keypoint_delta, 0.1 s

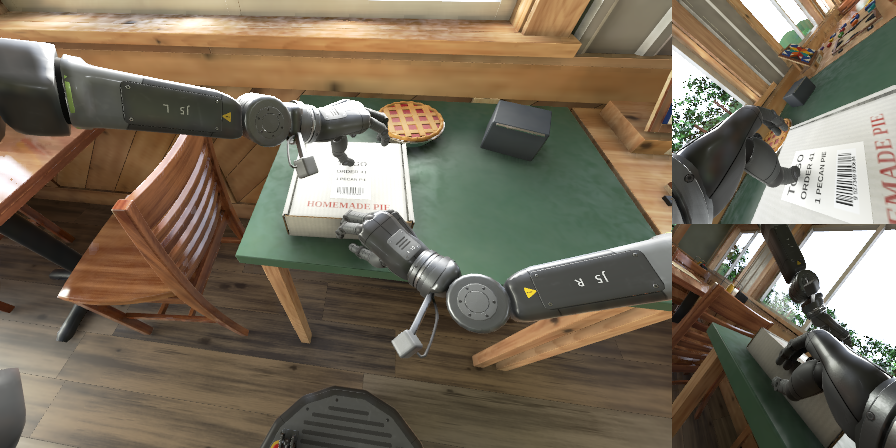R 16 404 265, -48 71 51, -49 -70 52, 18, tips 15 30 125, 24 63 125, 7 63 125, -10 40 66, -22 39 59. L 51 344 439, 38 87 31, -82 47 -33, 60, tips 14 -10 124, 23 -85 125, 6 -85 125, -10 -40 66, -21 -39 59. Base. Camera 442, -2 80 60, 100 2 0

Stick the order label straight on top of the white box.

R500501502504503499500496504t500500500i500500500m500501500r500500500l500500499 L498500480497502498504498501t501502500i500500500m500501500l500500500 B500500500
